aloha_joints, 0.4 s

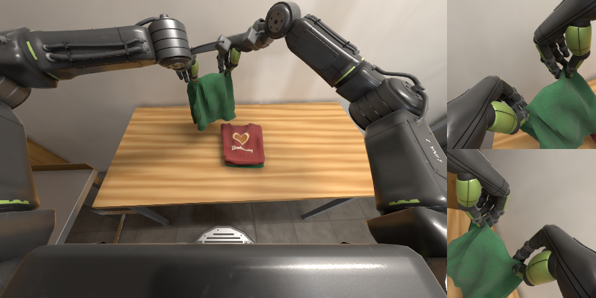R joints 88 24 -70 72 91 -55 -6, 622 -1 324, 12 27 -96, 59 75 28, 2, tips 14 35 125, 22 51 126, 9 53 128, -13 47 122, -28 49 109. L joints 108 32 -96 107 53 -80 89, 568 95 322, 28 -2 -96, -95 -16 -27, 0, tips 18 -45 122, 19 -61 126, 3 -55 126, -13 -51 122, -27 -53 109. Torso joints 459. Base. Head 0 55. Camera 97 0 597, 57 0 -82, 0 -100 0
[1.884, 0.567, -1.681, 1.863, 0.920, -1.405, 1.549, 0.00, 0.018, -0.045, 0.122, 0.019, -0.061, 0.126, 0.003, -0.055, 0.126, -0.013, -0.051, 0.122, -0.027, -0.053, 0.109, 1.542, 0.415, -1.224, 1.252, 1.595, -0.955, -0.105, 0.03, 0.014, 0.035, 0.125, 0.022, 0.051, 0.126, 0.009, 0.053, 0.128, -0.013, 0.047, 0.122, -0.028, 0.049, 0.109, 0.459, 0.000, 0.000, 0.000, 0.000, 0.960]

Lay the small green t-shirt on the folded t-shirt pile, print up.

[1.847, 0.495, -1.685, 1.718, 0.875, -1.213, 1.398, 0.00, 0.018, -0.066, 0.111, 0.020, -0.042, 0.119, 0.004, -0.046, 0.122, -0.013, -0.051, 0.122, -0.027, -0.053, 0.109, 1.537, 0.522, -1.251, 1.340, 1.458, -0.884, 0.075, 0.00, 0.019, 0.067, 0.110, 0.019, 0.032, 0.117, 0.005, 0.039, 0.120, -0.012, 0.046, 0.121, -0.028, 0.049, 0.109, 0.459, 0.000, 0.000, -0.001, 0.001, 0.960]
